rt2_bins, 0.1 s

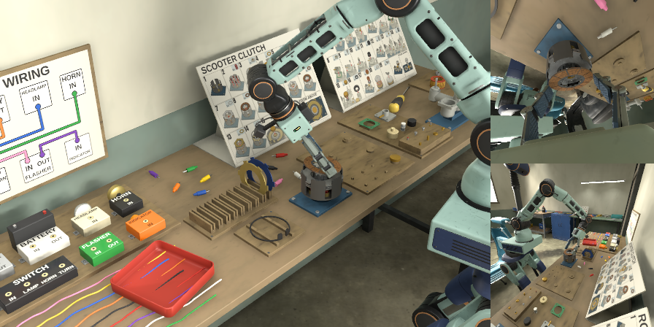R 440 24 939, -36 -43 -83, 77 -64 0, 96. Base. Camera -227 1211 1778, 52 -67 -53, -80 -60 -2

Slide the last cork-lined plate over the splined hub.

0 128 128 126 128 126 129 86 128 128 128
